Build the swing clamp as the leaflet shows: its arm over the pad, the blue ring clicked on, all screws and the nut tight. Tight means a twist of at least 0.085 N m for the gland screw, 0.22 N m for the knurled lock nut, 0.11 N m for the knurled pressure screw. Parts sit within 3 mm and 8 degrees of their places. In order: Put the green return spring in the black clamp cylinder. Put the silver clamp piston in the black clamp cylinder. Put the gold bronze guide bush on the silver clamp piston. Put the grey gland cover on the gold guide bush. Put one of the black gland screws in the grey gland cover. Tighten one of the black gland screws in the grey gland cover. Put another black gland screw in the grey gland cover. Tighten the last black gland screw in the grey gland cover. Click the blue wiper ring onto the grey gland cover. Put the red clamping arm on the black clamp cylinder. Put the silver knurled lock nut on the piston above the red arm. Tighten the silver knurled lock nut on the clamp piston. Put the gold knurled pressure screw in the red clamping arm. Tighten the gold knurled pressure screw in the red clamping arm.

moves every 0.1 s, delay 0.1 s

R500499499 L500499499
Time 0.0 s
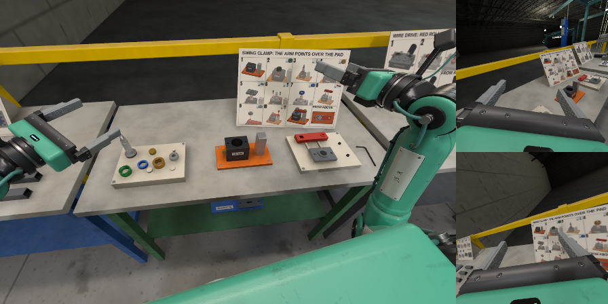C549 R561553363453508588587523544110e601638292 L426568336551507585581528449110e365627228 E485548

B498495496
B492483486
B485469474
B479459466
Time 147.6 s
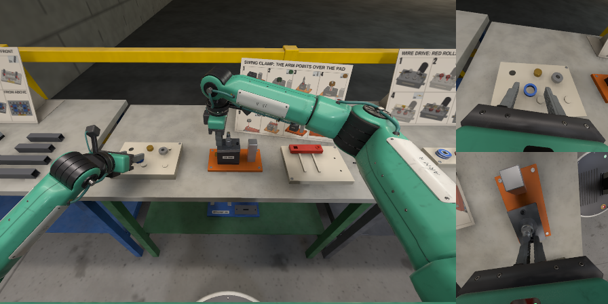C546 R492618370501600499488499401009e576571331 L418621362514559580599500483054e360621247 E500546

R501500499
R501500499500500500515
R501500499500500500505
hold
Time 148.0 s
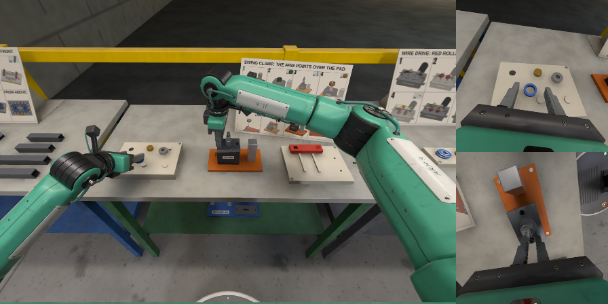C546 R492618370501600499487500401024e576570331 L418621362514559580599500483054e360621247 E500546

hold
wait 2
R501498499
R501497499500496500500
R501497499500478500500
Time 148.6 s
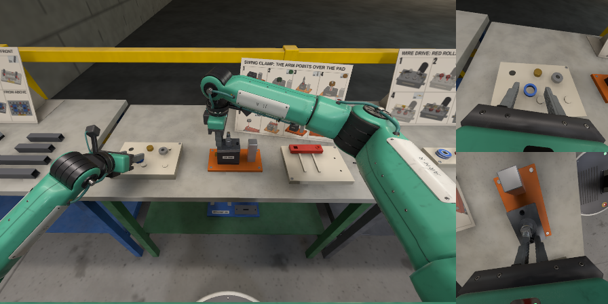C546 R492618370501600499489499401014e576570331 L418621362514559580599500483054e359621247 E500546

R501499499500458501500
R501499499500448501500
R501499499500446501500
R500499499500446501500
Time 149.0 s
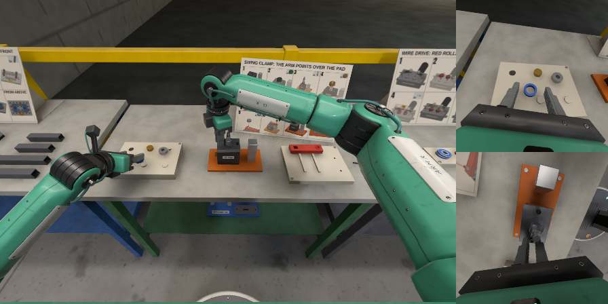C546 R492617370501600499554499416014e576569331 L418621362514559579599500483054e359621247 E500546

R500499499501446501500
R501499499501445501500
R502500499500449500500
R501501499500468500500
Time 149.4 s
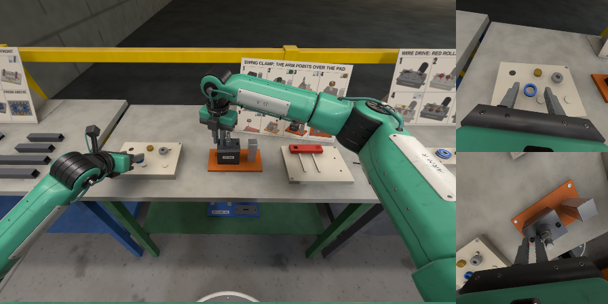C546 R492617370501600499595499469014e576568331 L418621362514559580599500483054e360621247 E500546

R500500499500488500500
hold
hold
R501500499500501501486
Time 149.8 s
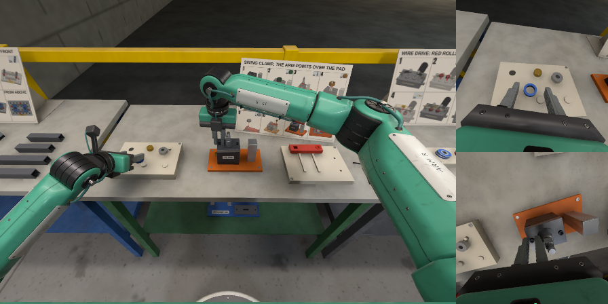C546 R492618370502600499599498488014e576567331 L418621362514559580599500483054e359621247 E500546

hold
hold
hold
R500500499500503500500
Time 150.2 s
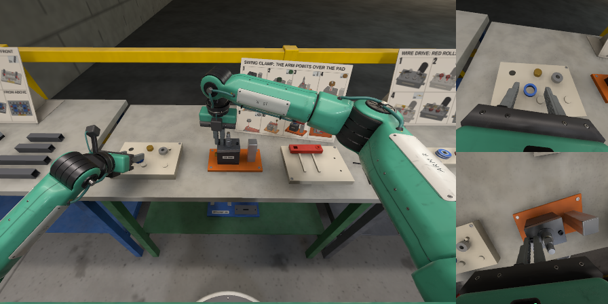C546 R492618370501600499599499488008e576567331 L418621362514559580599500483054e359621247 E500546

R501500499500521500500
R501500499500542500500
R501500499500553499500
R500500499500555499500
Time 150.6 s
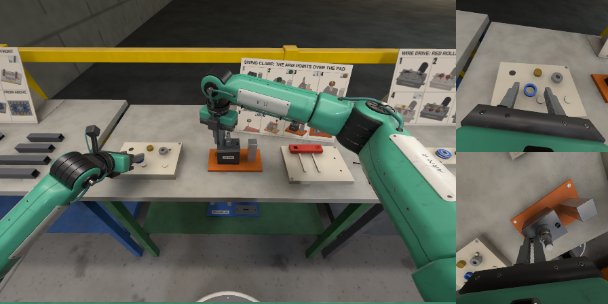C546 R492618370501600499587499451008e576568331 L418621362514559580599500483054e359621247 E500546

R500500499500555499500
R501500499500555500500
R501500499500555500500
R501500499500550499500
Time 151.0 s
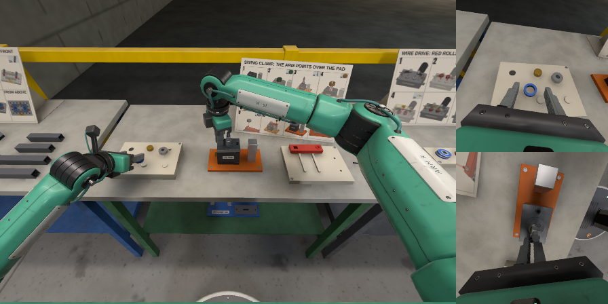C546 R492618370500600499526499403008e576569331 L418621362514559580599500483054e360621247 E500546

R501500499500532499500
R501500499500514500500
hold
hold
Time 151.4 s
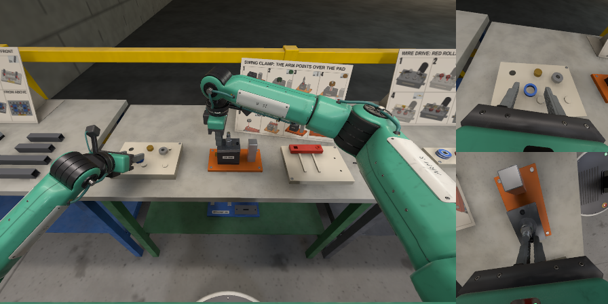C546 R492618370501600500488500401008e576570331 L418621362514559580599500483054e360621247 E500546

R501500499500500500514
R501500499500500500505
hold
hold
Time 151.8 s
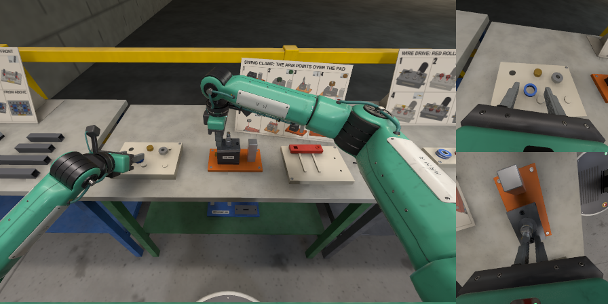C546 R492618370501600500488500401013e576570331 L418621362514559579599500483054e359621247 E500546

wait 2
R501491499500500500505
R501482499
R500469499
R501462498
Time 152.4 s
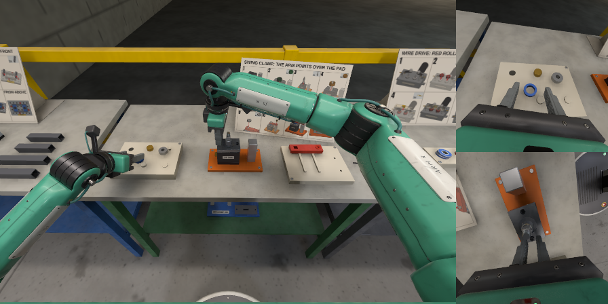C546 R492613370501600499488500401018e575567331 L418621362514559580599500483054e359621247 E500546

R511466498
R524479498
R535491499
R539500499
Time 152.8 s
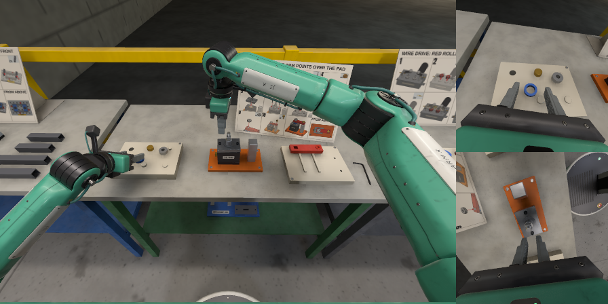C546 R498602370501600500488500401018e583562330 L418621362514559580599500483054e360621247 E500546

R529514499
R515525499
R504530499
R501527500
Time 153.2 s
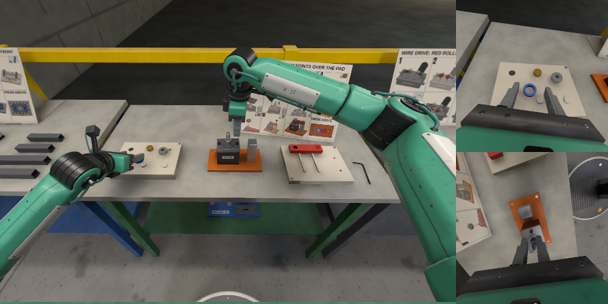C546 R507607370501600499488499401018e589566328 L418621362514559580599500483054e359621247 E500546

R500522499
R501514499
R501506499
hold
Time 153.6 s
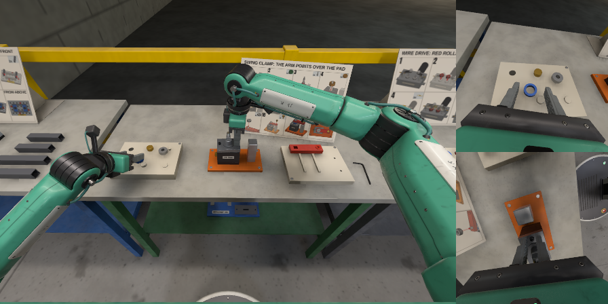C546 R507617370501600499488499401018e590571328 L418621362514559579599500483054e359621247 E500546

hold
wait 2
R501499499500500500495
hold
hold
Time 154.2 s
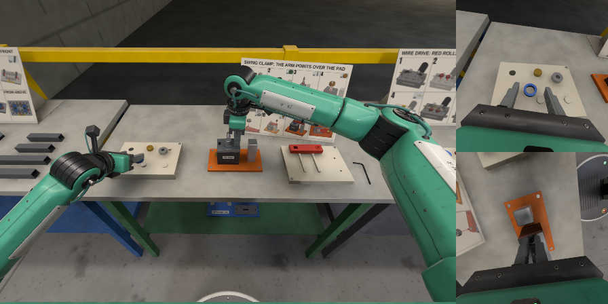C546 R507617370501600499488499401013e590571328 L418621362514559580599500483054e359621247 E500546

hold
R501499499500490500500
R501499499500473500500
R501499499500461501500
R501499499500457501500
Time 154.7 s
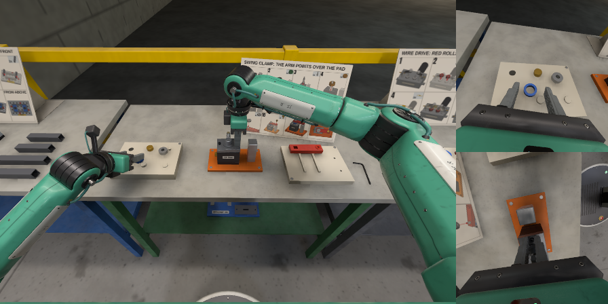C546 R507617370501600499505499400013e589570328 L418621362514559580599500483054e359621247 E500546

R501500499500456501500
R500501499500456500500
R501501499501466500500
R501500499501483501500
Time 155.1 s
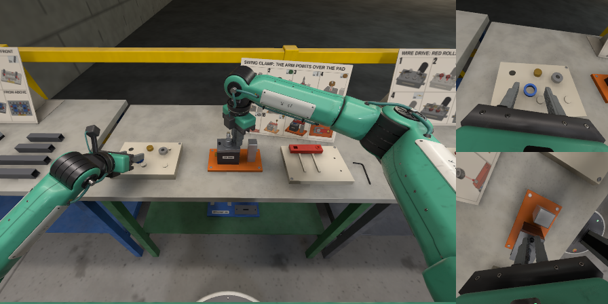C546 R507618370501600499563498423013e589569328 L418621362514559580599500483054e359621247 E500546

hold
hold
R500500498500500499487
hold
